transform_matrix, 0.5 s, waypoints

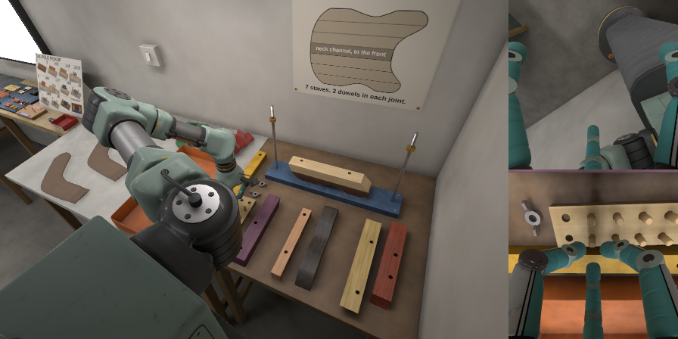R 307 -496 72, 0 0 -100, 36 93 0, 20, tips 0 -18 146, 15 9 146, -15 9 147. L 340 178 532, 0 0 -100, 0 -100 0, 142, tips 0 82 147, 71 -41 147, -71 -41 147. Base. Camera -165 -105 787, 49 -52 -70, -80 -59 -11
right matrix: -0.934 0.357 0.003 0.307 0.357 0.934 -0.001 -0.496 -0.003 0.000 -1.000 0.072; gripper: 0.020; thumb: 0.000 -0.018 0.146; index: 0.015 0.009 0.146; middle: -0.015 0.009 0.147
left matrix: 1.000 0.000 -0.002 0.340 0.000 -1.000 -0.001 0.178 -0.002 0.001 -1.000 0.532; gripper: 0.142; thumb: 0.000 0.082 0.147; index: 0.071 -0.041 0.147; middle: -0.071 -0.041 0.147
base: 0.000 0.000 0.000

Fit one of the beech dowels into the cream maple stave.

right matrix: -0.934 0.357 0.002 0.307 0.357 0.934 -0.002 -0.498 -0.002 -0.001 -1.000 0.045; index: 0.016 0.009 0.147; middle: -0.016 0.009 0.147
left matrix: 1.000 0.000 -0.001 0.340 0.000 -1.000 0.000 0.177 -0.001 0.000 -1.000 0.532
